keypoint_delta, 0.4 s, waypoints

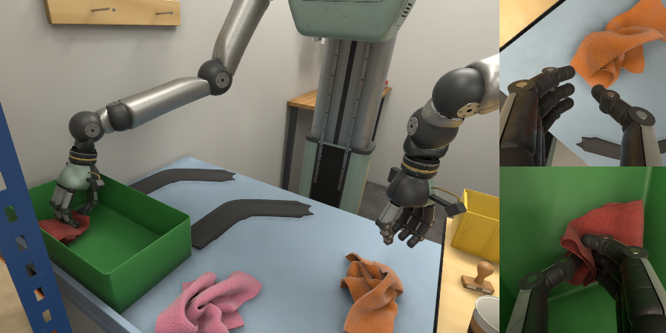R -415 475 627, -18 95 -27, -53 -32 -78, 5, tips 0 -8 142, 23 7 144, 0 15 147, -23 8 145. L 324 387 500, 0 100 -1, -93 0 -37, 20, tips 0 20 145, 23 -18 147, 0 -18 146, -23 -18 147. Base. Camera 506, 2 44 90, 100 -5 0

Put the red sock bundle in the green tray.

R501503502499498497504502505t500512494i500497498m500487495r500495497 L500500500495500498503500502t500501500i500500501m500500500r500500500 B500500500
